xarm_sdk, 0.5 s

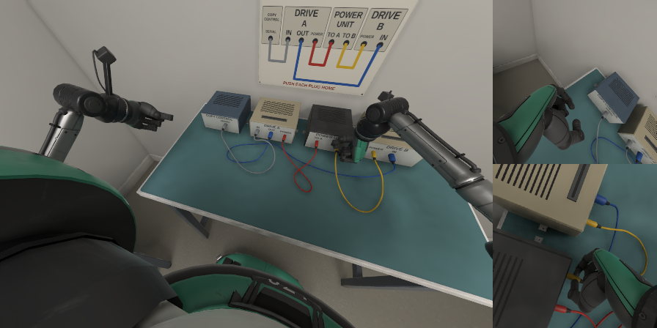R 592 -102 36, 22 64 -74, -8 -74 -66, 0, tips 17 36 106, 19 56 108, 7 45 62, -10 43 56, -22 42 51. L 420 419 174, 55 -57 -61, -38 -82 43, 12, tips 17 -28 106, 17 -66 108, 7 -44 74, -10 -40 66, -21 -39 60. Base. Head 22 48. Camera 116 29 500, 54 25 -81, 37 -93 -4
right.set_servo_cartesian([592.3, -102.4, 36.3, -138.2, -6.5, -11.9])
right.set_gripper_position(0)
right.move_thumb(17.0, 36.0, 105.7)
right.move_index(18.6, 55.9, 107.7)
right.move_middle(6.7, 45.5, 62.3)
right.move_ring(-9.9, 43.4, 56.1)
right.move_little(-21.9, 41.6, 50.6)
left.set_servo_cartesian([420.3, 418.8, 174.0, 144.9, -41.8, 0.1])
left.set_gripper_position(105)
left.move_thumb(16.8, -28.1, 106.2)
left.move_index(17.4, -66.1, 107.8)
left.move_middle(6.6, -43.8, 74.1)
left.move_ring(-10.2, -39.9, 66.2)
left.move_little(-21.3, -39.3, 59.5)
base.move(0.0, 0.0, 0.0)
head.move(22.0, 48.1)

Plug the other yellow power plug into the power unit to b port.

right.set_servo_cartesian([606.4, -100.9, 37.8, -138.1, -5.6, -12.7])
right.move_thumb(19.7, 55.3, 93.6)
right.move_index(22.6, 37.4, 95.2)
right.move_middle(6.7, 45.1, 62.8)
right.move_ring(-10.0, 43.5, 56.2)
right.move_little(-21.4, 41.4, 50.8)
left.set_servo_cartesian([421.9, 418.9, 173.2, 144.9, -41.7, 0.1])
left.set_gripper_position(108)
left.move_thumb(17.0, -28.2, 106.4)
left.move_index(17.5, -65.3, 107.8)
left.move_middle(6.6, -43.9, 74.3)
left.move_ring(-10.3, -39.8, 66.2)
left.move_little(-21.6, -39.3, 58.9)
base.move(-0.3, -0.1, 0.0)
